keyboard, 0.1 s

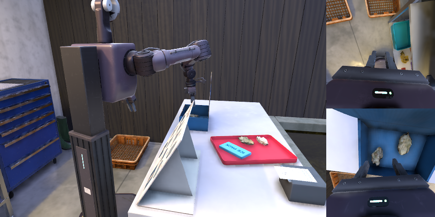R 198 421 1387, 14 99 2, -2 2 -100, 69. L -240 513 1530, 28 95 13, 85 -18 -50, 26. Base. Camera 1342, -1 31 95, 100 2 0

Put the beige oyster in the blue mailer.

R> a6 r1 s21 i2 e3 j1 z7
